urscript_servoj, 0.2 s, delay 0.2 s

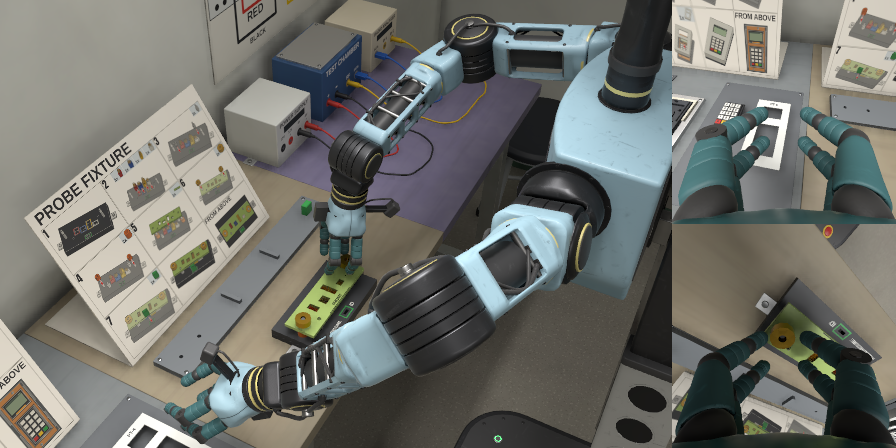R joints 82 1 -101 81 78 -72 -47, 438 97 69, 10 9 -99, -64 77 0, 32, tips 19 -24 131, 19 24 131, -19 24 131, -19 -24 131. L joints -10 115 -41 119 151 30 54, 459 491 111, 80 15 -58, 18 -98 0, 32, tips 19 24 131, 19 -24 131, -19 -24 131, -19 24 131. Torso joints 708. Base. Camera -65 999 1080, 36 -65 -67, -87 -49 0
servoj([1.4378, 0.0207, -1.7615, 1.4195, 1.3682, -1.2567, -0.8128]) # right
rq_move(182) # right
set_thumb([0.019, -0.024, 0.131]) # right
set_index([0.019, 0.024, 0.131]) # right
set_middle([-0.019, 0.024, 0.131]) # right
set_ring([-0.019, -0.024, 0.131]) # right
servoj([-0.1744, 2.0064, -0.7112, 2.0809, 2.6276, 0.5193, 0.9341]) # left
rq_move(181) # left
set_thumb([0.019, 0.024, 0.131]) # left
set_index([0.019, -0.024, 0.131]) # left
set_middle([-0.019, -0.024, 0.131]) # left
set_ring([-0.019, 0.024, 0.131]) # left
set_torso([0.708])
set_base([0.000, 0.000, 0.0000])

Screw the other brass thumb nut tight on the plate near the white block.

servoj([1.4297, 0.0235, -1.7499, 1.3769, 1.5168, -1.2366, -1.9573]) # right
set_thumb([0.019, -0.025, 0.131]) # right
set_index([0.019, 0.024, 0.132]) # right
set_middle([-0.019, 0.024, 0.130]) # right
servoj([-0.1762, 2.0040, -0.7100, 2.0796, 2.6276, 0.5201, 0.9327]) # left
set_thumb([0.019, 0.025, 0.131]) # left
set_index([0.019, -0.025, 0.131]) # left
set_middle([-0.019, -0.023, 0.131]) # left
